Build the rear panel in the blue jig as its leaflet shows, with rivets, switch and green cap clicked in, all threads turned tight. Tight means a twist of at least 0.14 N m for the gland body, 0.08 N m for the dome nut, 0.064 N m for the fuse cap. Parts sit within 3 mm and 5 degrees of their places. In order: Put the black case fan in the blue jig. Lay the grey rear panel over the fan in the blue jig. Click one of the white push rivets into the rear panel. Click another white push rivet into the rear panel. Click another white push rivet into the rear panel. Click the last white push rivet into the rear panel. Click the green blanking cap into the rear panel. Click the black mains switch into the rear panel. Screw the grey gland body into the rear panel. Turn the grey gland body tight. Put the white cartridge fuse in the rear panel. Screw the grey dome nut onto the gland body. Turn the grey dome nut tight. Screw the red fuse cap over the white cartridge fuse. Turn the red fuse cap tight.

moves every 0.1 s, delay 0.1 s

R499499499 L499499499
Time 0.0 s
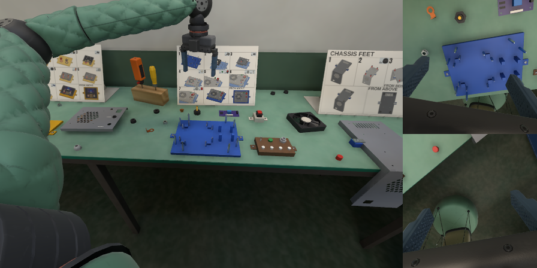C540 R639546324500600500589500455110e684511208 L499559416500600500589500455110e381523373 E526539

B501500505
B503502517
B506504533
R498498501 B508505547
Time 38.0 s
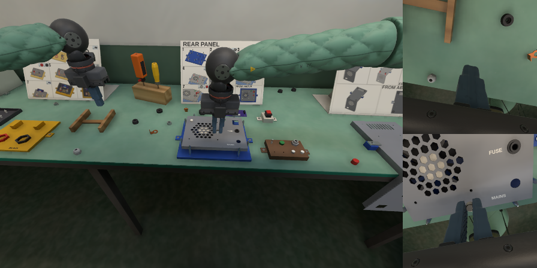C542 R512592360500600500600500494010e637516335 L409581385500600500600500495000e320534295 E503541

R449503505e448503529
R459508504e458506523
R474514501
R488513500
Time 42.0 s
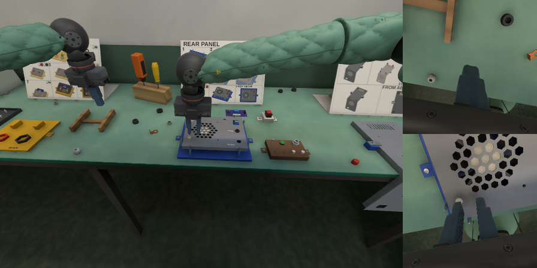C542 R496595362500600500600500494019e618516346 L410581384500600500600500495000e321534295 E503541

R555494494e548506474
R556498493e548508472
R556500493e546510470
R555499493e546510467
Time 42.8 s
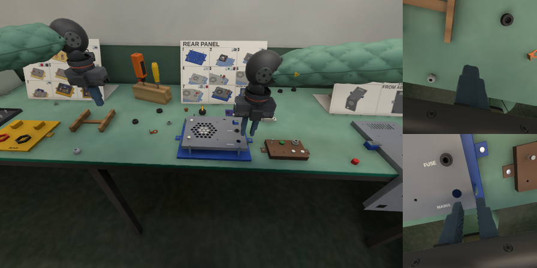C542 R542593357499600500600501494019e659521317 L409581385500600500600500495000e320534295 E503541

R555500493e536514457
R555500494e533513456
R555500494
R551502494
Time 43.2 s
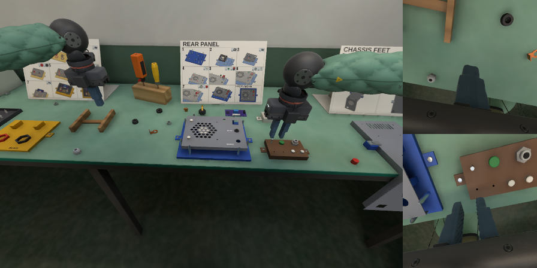C542 R566593354499600500600501494019e675526297 L409581385500600500600500495000e320534295 E503541

R540513494
R526522496
R515527498
R507527499e501509501
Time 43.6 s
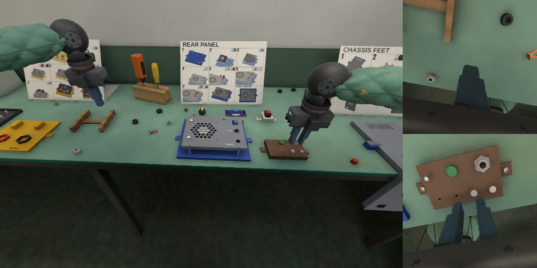C542 R581600353499600500600501494019e684534281 L409581385500600500600500495000e320534295 E503541

R502523499e499506505
R500517499e498504506
R500509499
hold
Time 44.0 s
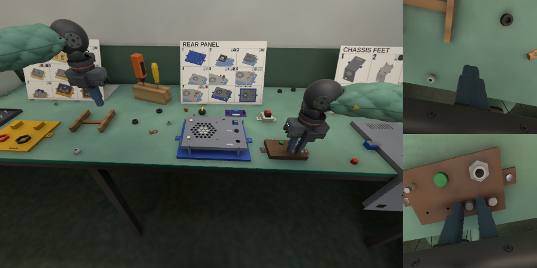C542 R582610352500600500600500494019e685537281 L409581385500600500600500495000e320534295 E503541

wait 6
R500499499
hold
hold
R500499500500500500481
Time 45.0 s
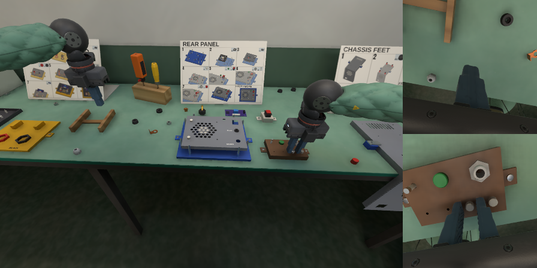C542 R582610353500600500600500494019e685537281 L409581385500600500600500495000e320534295 E503541

hold
R500499499
hold
R500497499
R500494499
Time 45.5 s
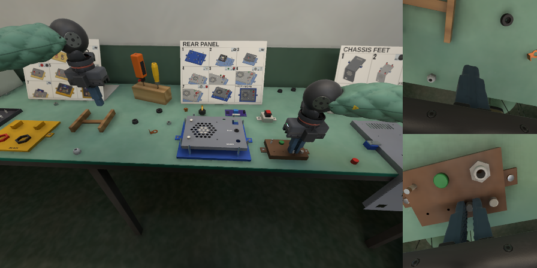C542 R582610353500600500600500494010e685537281 L409581385500600500600500495000e320534295 E503541

R500490499
R501488499
R498483500
R493476503
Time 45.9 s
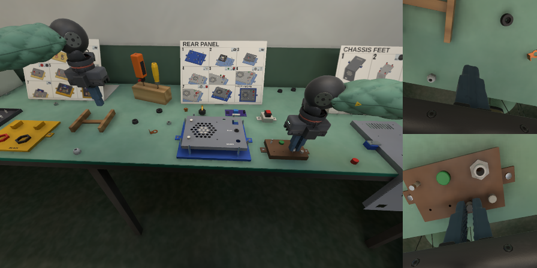C542 R582606353500600500600500494010e685536281 L409581385500600500600500495000e320534295 E503541

R484471508
R474471513e481480532
R463476519e474478543
R456486522e468483550
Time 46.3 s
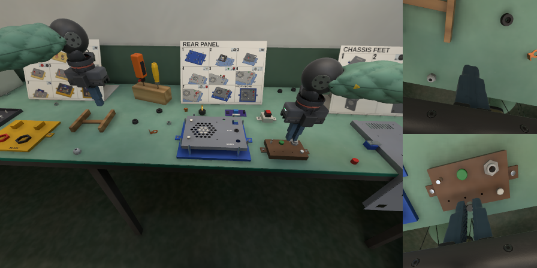C542 R575596356500600500600500494010e681530288 L409581385500600500600500495000e320534296 E503541

R452494524e463487553
R452498524e461490551
R452498524e459492549
R451498525e456494548
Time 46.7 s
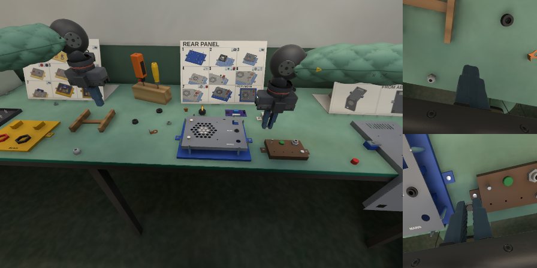C542 R553592368500600500600500494010e662522313 L409581385500600500600500495000e320534295 E503541

R451499525e455496545
R452500525e454498542
R453500524e454500539
R454503523e455502536
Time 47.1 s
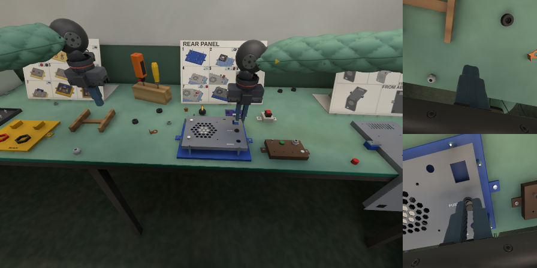C542 R534592378500600500600500494010e649520327 L409581385500600500600500495000e320534295 E503541

R463508519e462506529
R477514512e475510520
R490513505
R497506501
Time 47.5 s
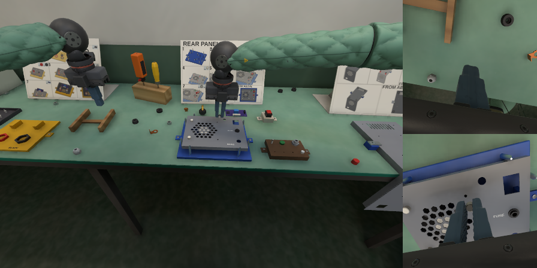C542 R518596386500600500600500494010e634521338 L409581384500600500600500495000e321534295 E503541

hold
hold
R501499499
R501499499
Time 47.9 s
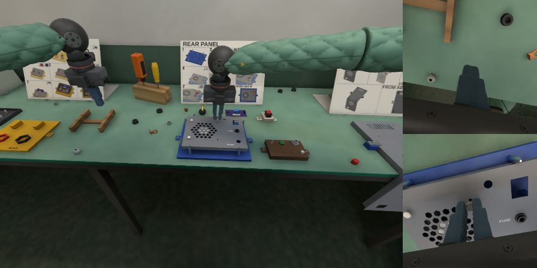C542 R517598387500600500600500494010e633522339 L409581384500600500600500495000e320534295 E503541

hold
R502498498
hold
hold
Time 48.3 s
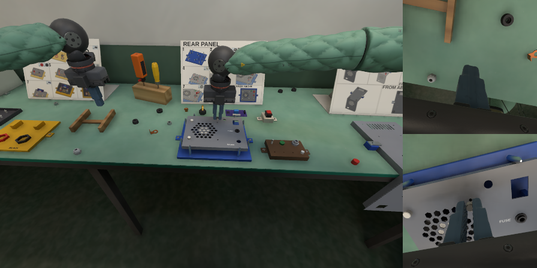C542 R517598387500600500600500494010e633522339 L409581384500600500600500495000e320534295 E503541

R501499499
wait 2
R501500499
R500502499
R500505500
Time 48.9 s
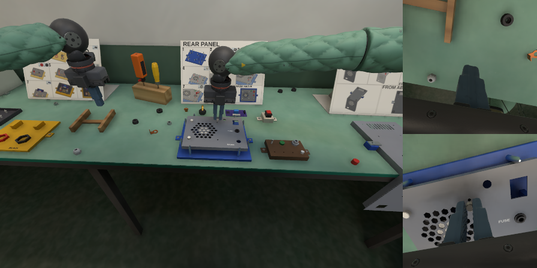C542 R517599387500600500600500494010e633522339 L409581384500600500600500495000e320534295 E503541

R501507500
R501504499
hold
hold
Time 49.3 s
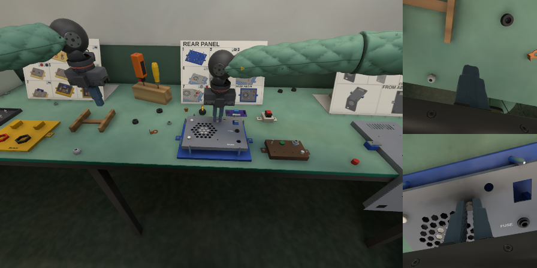C542 R517601387500600500600500494010e633524340 L409581384500600500600500495000e320534295 E503541

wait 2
R501504499
R501508499
R501510499
R501513499
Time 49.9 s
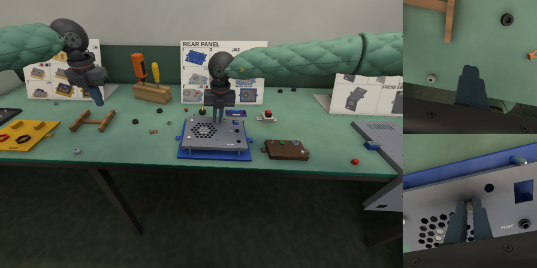C542 R517602387500600500600500494010e633525340 L409581384500600500600500495000e320534295 E503541

R501513499
hold
hold
hold
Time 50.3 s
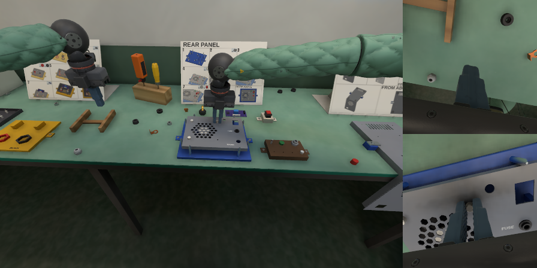C542 R517603388500600501600500494010e633525341 L409581385500600500600500495000e321534296 E503541

R501506499
R501501499500500500510
R501500499500500500509
hold
R501498498
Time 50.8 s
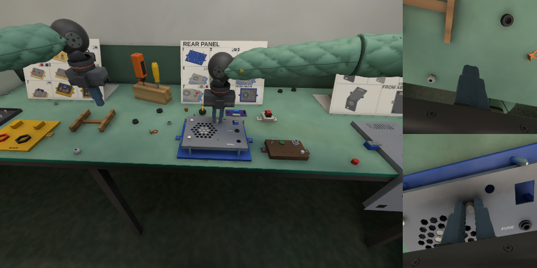C542 R517603387500600500600500494020e633525340 L409581385500600500600500495000e321534295 E503541

R501497498
R501491498e497496501
R502485498
R508480495
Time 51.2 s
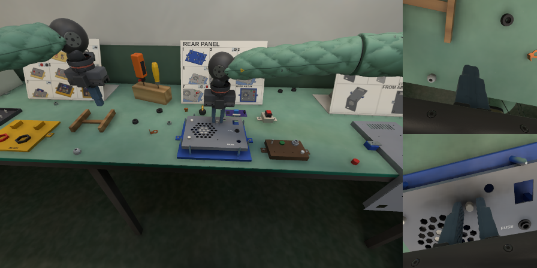C542 R517602387500600500600500494019e633524340 L409581384500600500600500495000e320534295 E503541

R518480491
R533483484
R544490479e535500474
R549495477e538504470
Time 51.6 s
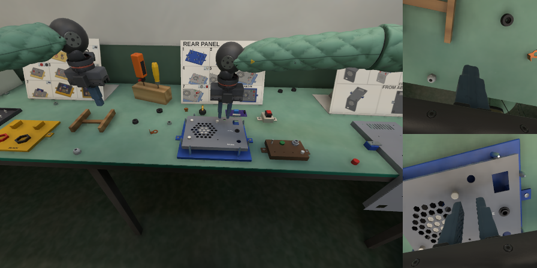C542 R525594383500600500600500494019e641521333 L409581384500600500600500495000e321534295 E503541

R550497476e538505467
R550500475
R549499476
R550499476
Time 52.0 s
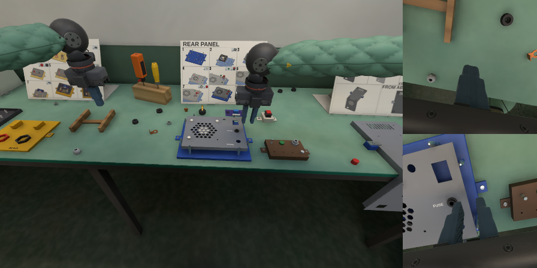C542 R546593373500600501600500494019e659522317 L409581385500600500600500495000e320534295 E503541

R552499475e534509457
R551499475
R550498476
R550500476
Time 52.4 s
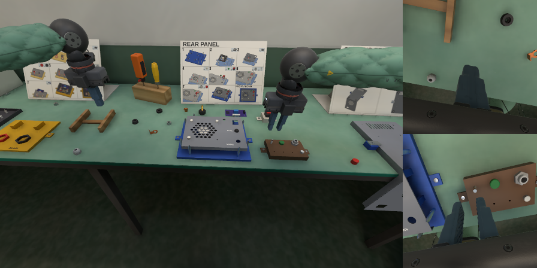C542 R567593363500600501600501494019e675527297 L409581385500600500600500495000e320534295 E503541

R547503477e524515455
R537513482
R525522488
R513527493
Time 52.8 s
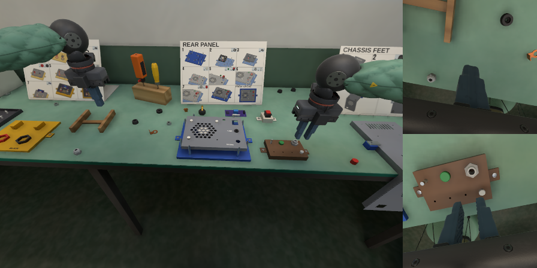C542 R588598353499600500600501494019e687536275 L409581385500600500600500495000e320534296 E503541

R506527497
R502524498
R501517499
R500508499
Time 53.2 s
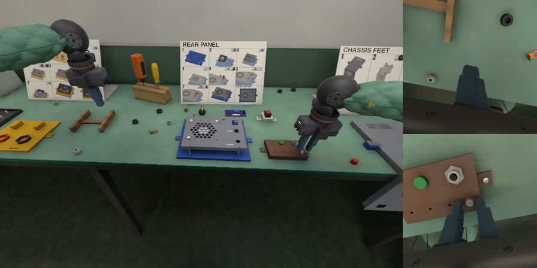C542 R590608352500600500600500494019e688539273 L409581385500600500600500495000e320534295 E503541

hold
R500499499
hold
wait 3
R499498500
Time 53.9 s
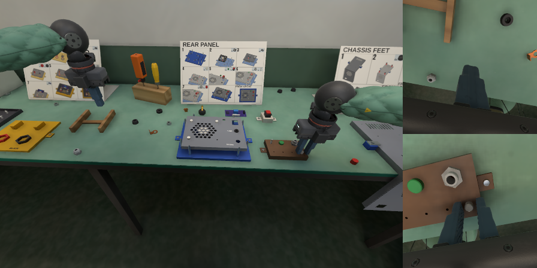C542 R590610352500600500600500494019e688540273 L409581385500600500600500495000e320534295 E503541

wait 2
R500499499
hold
R500499499500500500481
hold
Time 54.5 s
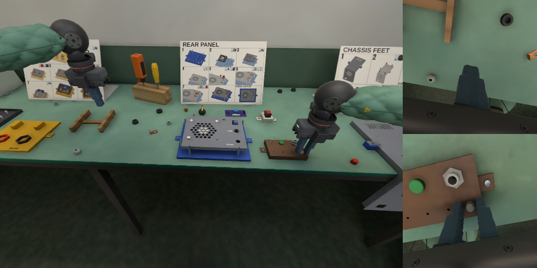C542 R590610352500600500600500494019e688540274 L409581385500600500600500495000e320534295 E503541

hold
hold
R500497499
R500494499e498495504
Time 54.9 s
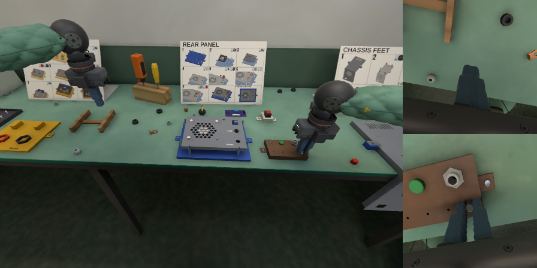C542 R590610352500600500600500494010e688540274 L409581385500600500600500495000e320534295 E503541

R500490499
R500487499
R498484499
R494479500
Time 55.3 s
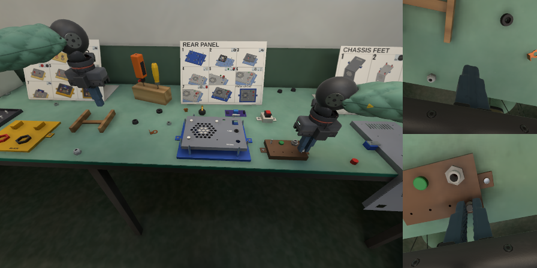C542 R590607352500600500600500494010e688538273 L409581385500600500600500495000e320534295 E503541

R486474501
R475471502e488484525
R465474504e482479535
R458484505e477481542
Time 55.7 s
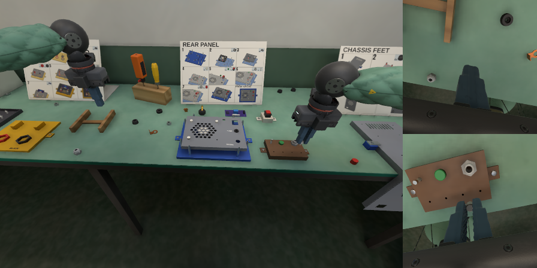C542 R584597353500600500600500494010e685534279 L409581385500600500600500495000e320534296 E503541

R453492505e474484546
R452497504e469486548
R452498505
R451499505
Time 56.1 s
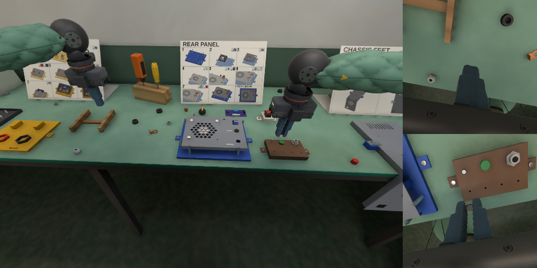C542 R564592355500600500600500494010e675525297 L409581385500600500600500495000e320534295 E503541

R451499505e464491545
R450499505e461490544
R451499505e459492542
R451499504e458494540
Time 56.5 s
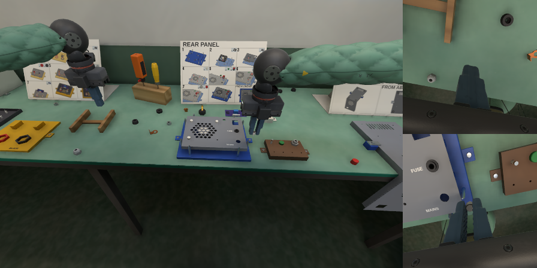C542 R543592358500600500600500494010e660521315 L409581385500600500600500495000e320534295 E503541

R453501504e457496537
R456505504e459500534
R464509503e466504528
R478513502
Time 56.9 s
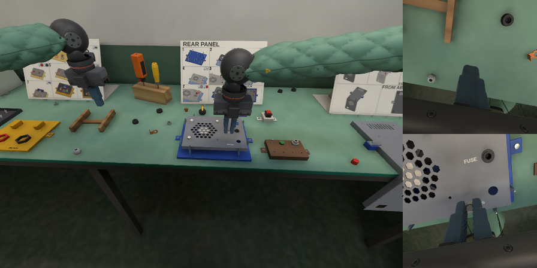C542 R522594360500600500600500494010e643517331 L409581385500600500600500495000e320534295 E503541

R491512500
R498505499
hold
hold
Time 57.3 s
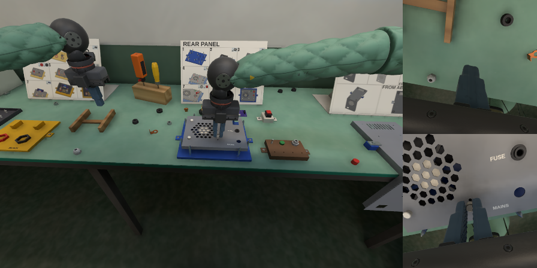C542 R516598361500600500600500494010e637519336 L409581384500600500600500495000e320534295 E503541

hold
R501500500
R501502500
R501505499
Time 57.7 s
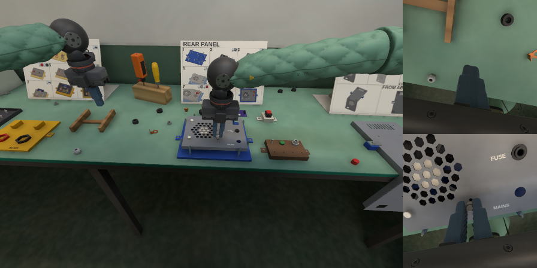C542 R516598361500600500600500494010e637519336 L409581385500600500600500495000e320534295 E503541

R501507499
hold
hold
hold
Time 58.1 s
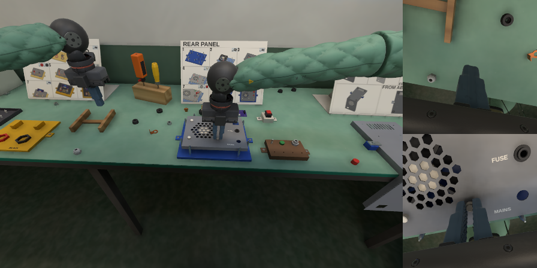C542 R516601361500600500600500494010e637521336 L409581385500600500600500495000e320534295 E503541

hold
R501499499
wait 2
R501504499
R501508499
R501510499
R501511499
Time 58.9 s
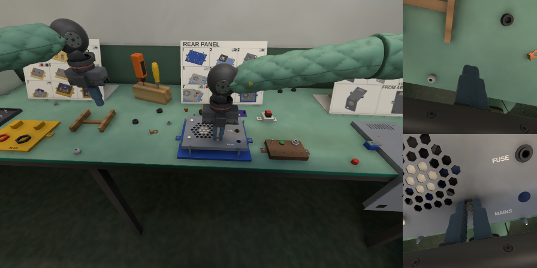C542 R516603361500600500600500494010e637522337 L409581385500600500600500495000e320534295 E503541

R501512499
hold
hold
hold
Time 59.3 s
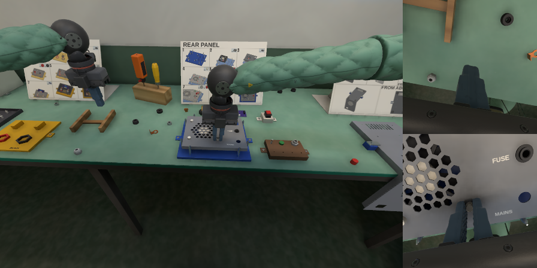C542 R516603362500600501600500494010e637523338 L409581385500600500600500495000e321534296 E503541

R501505499
R501501499500500500510e497500502
R501500499500500500509
hold
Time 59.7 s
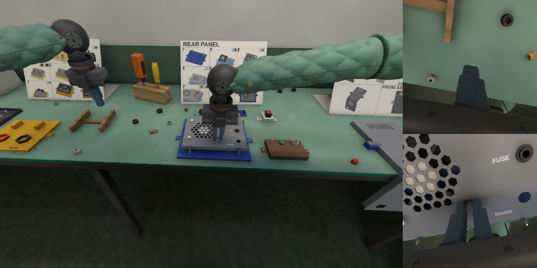C542 R516603362500600500600500494018e637522337 L409581385500600500600500495000e321534295 E503541

R501498498
R501497498
R501491499
R502485499
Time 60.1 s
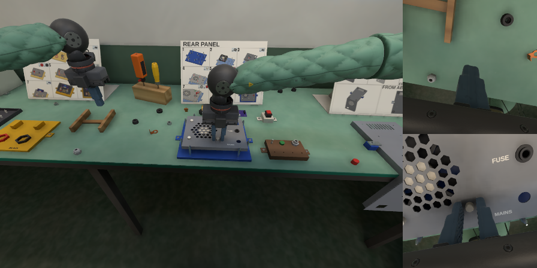C542 R516603361500600500600500494019e637522336 L409581384500600500600500495000e320534295 E503541

R508481499
R517481500500500500511
R532484501e524498481
R543489501e533502474
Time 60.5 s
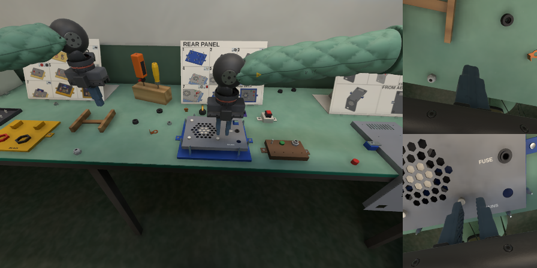C542 R521595361500600500600500494019e641519333 L409581384500600500600500495000e321534295 E503541

R548494501e536507471
R550497501e536510469
R552499501e535511467
R550499501e533511467
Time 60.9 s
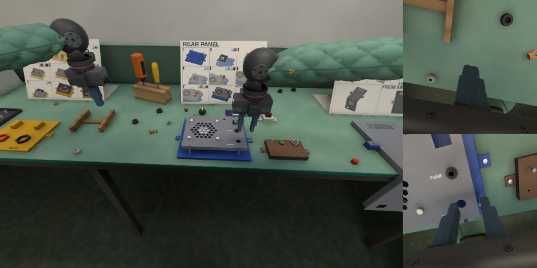C542 R542593362500600500600500494030e657520319 L409581385500600500600500495000e320534295 E503541

R551499501e531512466
R552500501e530514465
R550502501e526513467
R544506502e521513472
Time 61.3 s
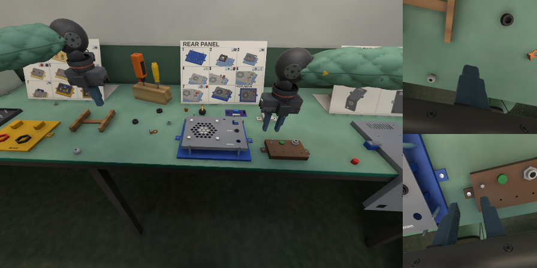C542 R564593363500600500600500494030e671525302 L409581385500600500600500495000e320534295 E503541

R532515501e514514482
R519523500e507514493
R510525500e502511500
R505524499
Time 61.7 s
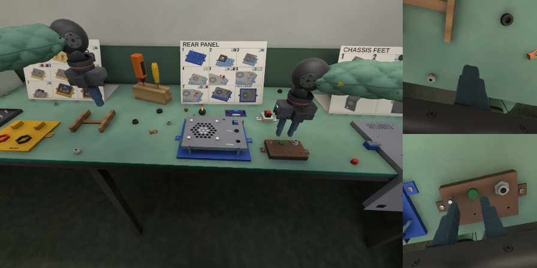C542 R576601364500600500600500494030e679531293 L409581385500600500600500495000e320534295 E503541

R502521499
R501516499
R500508499
hold
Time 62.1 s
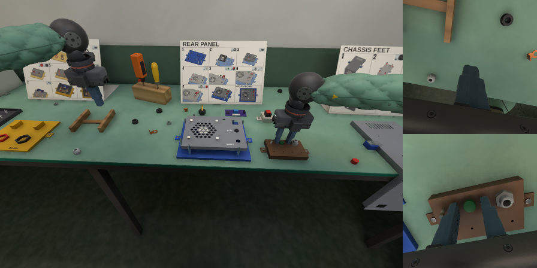C542 R577610364500600500600500494030e679534293 L409581385500600500600500495000e320534295 E503541

hold
hold
R501499499500500500470
hold
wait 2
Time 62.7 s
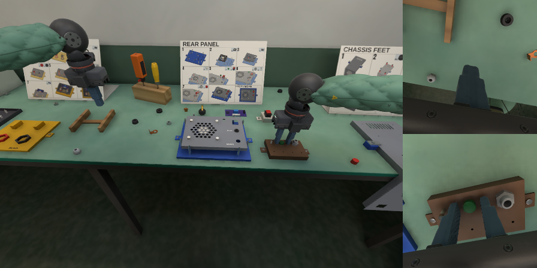C542 R577610364500600500600500494020e679535293 L409581385500600500600500495000e320534295 E503541

hold
hold
R500496499
R500490499
R498483500
